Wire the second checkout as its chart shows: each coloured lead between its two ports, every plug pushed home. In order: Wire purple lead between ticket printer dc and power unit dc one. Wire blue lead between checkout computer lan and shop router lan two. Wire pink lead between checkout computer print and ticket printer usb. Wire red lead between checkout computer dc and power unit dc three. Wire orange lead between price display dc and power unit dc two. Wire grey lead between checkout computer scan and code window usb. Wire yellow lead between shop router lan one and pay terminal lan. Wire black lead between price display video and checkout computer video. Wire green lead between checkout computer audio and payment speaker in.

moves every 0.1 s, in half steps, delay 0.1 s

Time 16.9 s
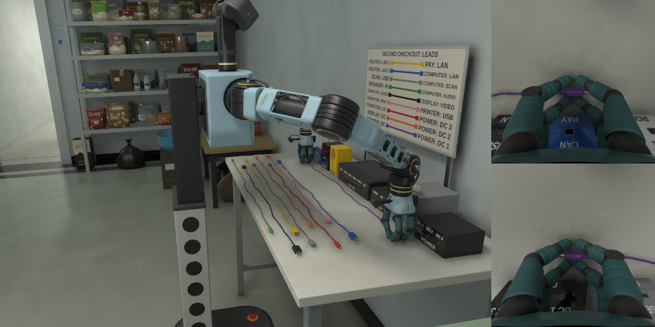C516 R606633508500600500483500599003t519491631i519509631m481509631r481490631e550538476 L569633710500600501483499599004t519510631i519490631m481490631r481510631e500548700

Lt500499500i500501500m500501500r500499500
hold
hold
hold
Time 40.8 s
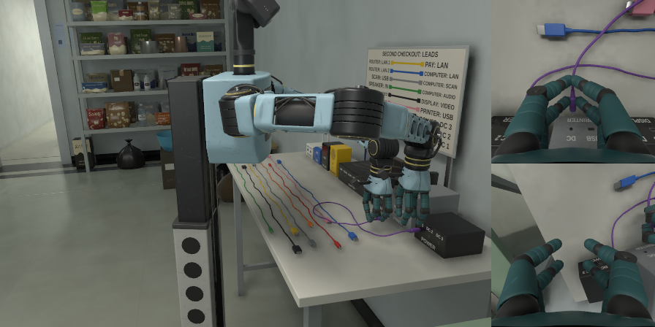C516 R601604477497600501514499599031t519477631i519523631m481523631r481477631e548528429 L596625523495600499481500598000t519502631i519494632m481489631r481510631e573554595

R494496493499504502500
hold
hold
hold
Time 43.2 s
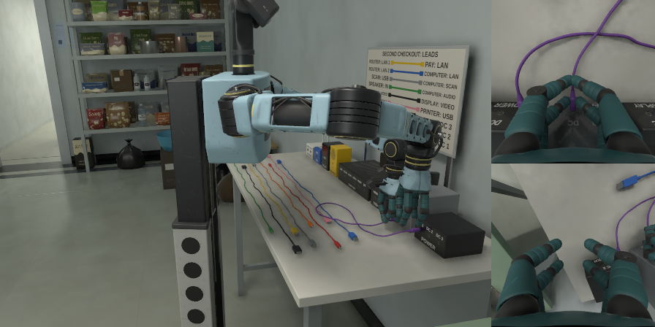C516 R600603475496600501516500599031t519477631i519523631m481523631r481477631e547528427 L608626525495600499483500598000t519502631i519494632m481489631r481510631e574555591

L521496507
L522498506
hold
hold
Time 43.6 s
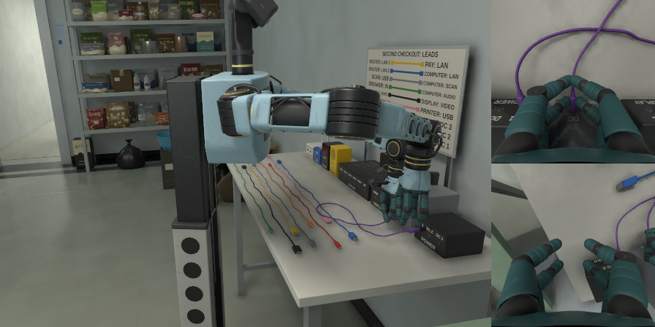C516 R600603475496600501516500599031t519477631i519523631m481523631r481477631e547528427 L610626525495600499483500598000t519502631i519494632m481489631r481510631e574554590

hold
hold
L503498503
L496498501
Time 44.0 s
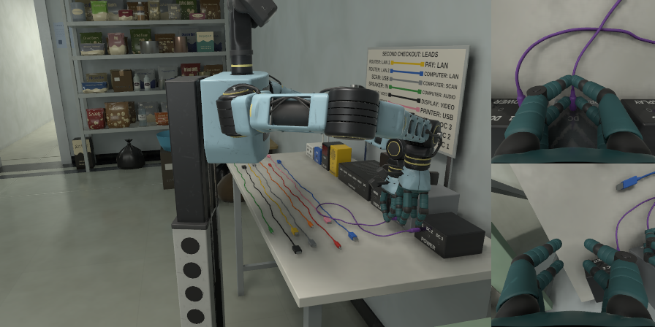C516 R600603475496600501516500599031t519477631i519523631m481523631r481477631e547528427 L610626525495600499482500598000t519502631i519494632m481489631r481510631e574554589

L494498502
hold
L496498501
hold
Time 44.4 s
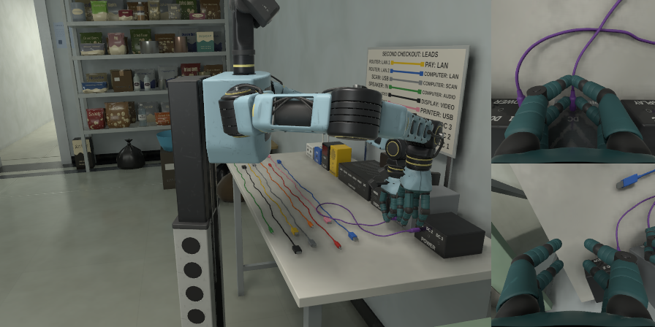C516 R601603476495600501516500599031t519477631i519523631m481523631r481477631e547528427 L609626525495600499482500598000t519502631i519494632m481489631r481510631e574554591

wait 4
L496498501
hold
hold
R492502494500504500500 Lt500469477i500544460m500542466r500458466
R487506485499508498500 L499496502t500480486i500534474m500532478r500468478
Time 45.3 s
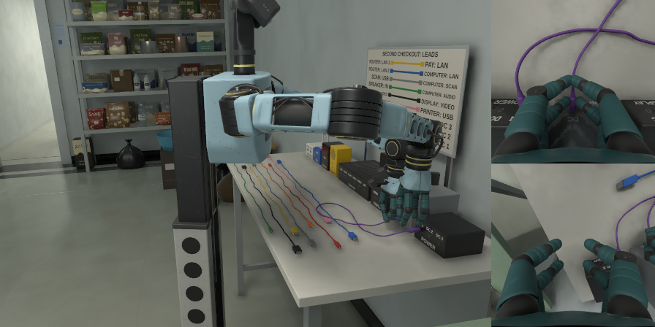C516 R601603476495600501516500599031t519477631i519523631m481523631r481477631e547527427 L609626525496600499482500598000t519502631i519494632m481489631r481510631e574554591

R485510475499510498500 Lt500502496i500507492m500509494r500491494
R483512469500512500500 L498494501t500518500i500486499m500490500r500510500
R482512466500514500500 L498494501t500521501i500483500m500487501r500513501
R480514464500514500500 L496490501t500519502m500486501r500514501
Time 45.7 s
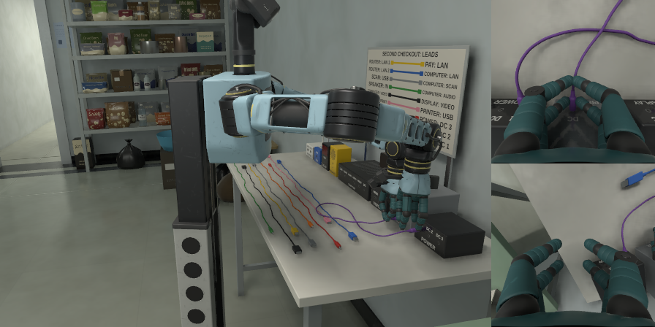C516 R599605472496600501521500598031t519477631i519523631m481523631r481477631e544528424 L609626525495600499482500598000t518507629i519493630m481487630r481512630e574554591

R479516460500516500500 L492474502t500508501i500490501m500492501r500509501e505482505
R478518458500516500500 L485452500502498499500m500498500r500503500
R477518456498518501500 L469430494502492499500t500499500
R476518457498518501500 L450420491500484500500r500499500
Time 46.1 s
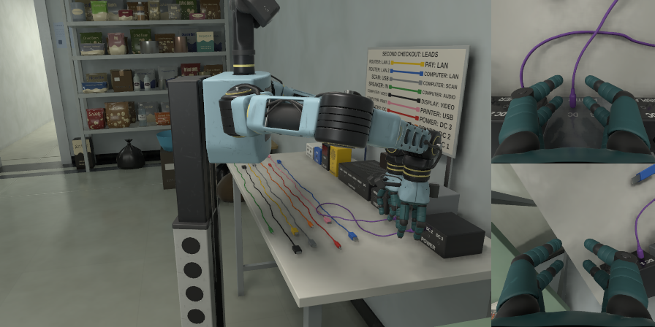C516 R596607466496600502530499595031t519477631i519523631m481523631r481477631e540529420 L608622525496600499482500598031t518524631i519477631m481476631r481524631e574552592

R476518457498518501500 L426428487500478500500
R477516456500518500500 L410446492501474502500
R478518458500518500500e474500482 L415484515501472502500
R479516460500518500500e472500481 L432516540501472502500
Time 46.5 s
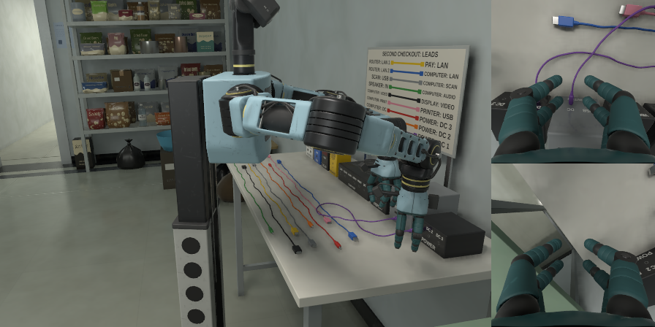C516 R592611458496600502540500592031t519477631i519523631m481523631r481477631e535531416 L598610523497600499472500596031t518524631i519477631m481477631r481523631e575548596

R484512473 L459526540501480502500
R492504486 L478518527
hold
hold
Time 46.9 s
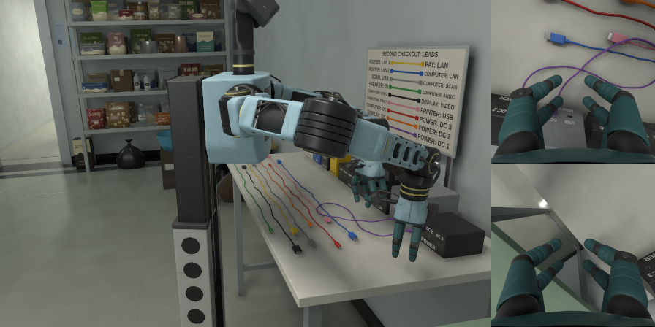C516 R590613453496600502547500588031t519477631i519523631m481523631r481477631e531531413 L590612528497600498460500592031t518524631i519477631m481477631r481523631e573550603

hold
L499500502
B500502501
B498507504
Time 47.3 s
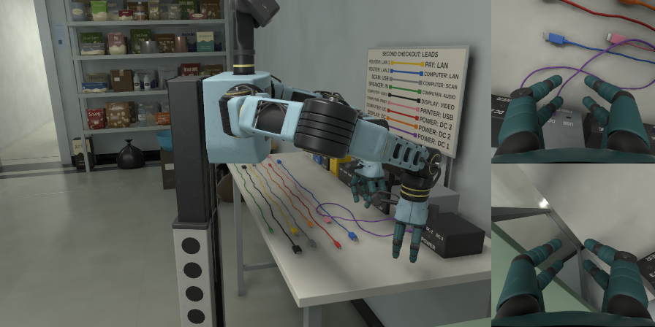C516 R590613452496600502547500588031t519477631i519523631m481523631r481477631e531531413 L590613528496600499460500592031t518524631i519477631m481477631r481523631e573550603

B496516507
B494525512
B492533516
B490541520
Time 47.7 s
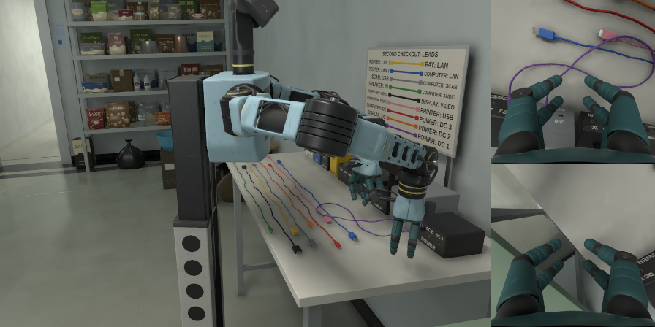C516 R590613459496600502545499589031t519477631i519523631m481523631r481477631e532531420 L589613536496600499458499591031t518524631i519477631m481477631r481523631e571550611

R497498505 B488548523
B487554526
B485559528
B484564530
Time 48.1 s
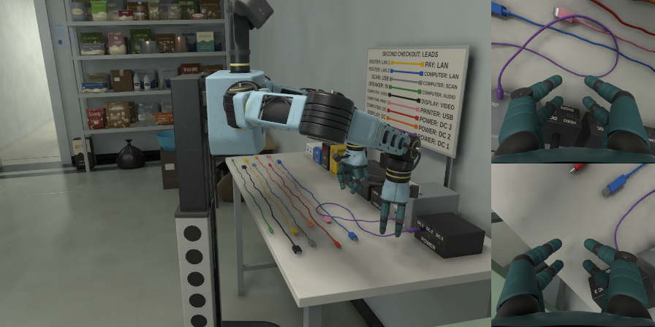C516 R592613487496600502539500592031t519477631i519523631m481523631r481477631e537531443 L586613563496600499452499588031t518524631i519477631m481477631r481523631e563550636

B483567532
B482569534
B481571535
B481572535
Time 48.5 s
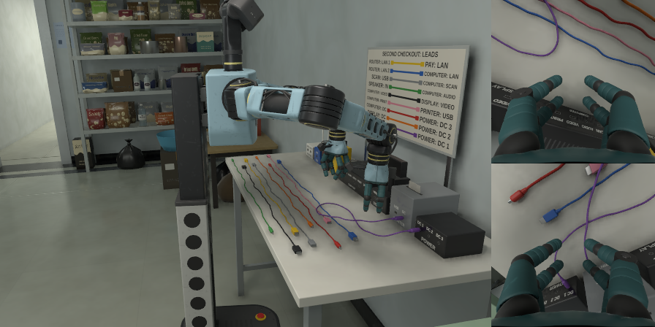C516 R592613525496600501531500595031t519477631i519523631m481523631r481477631e541531476 L579613600496600498444500583031t518524631i519477631m481477631r481523631e549550671

B482571534
B483568533
B483565531
B484561530
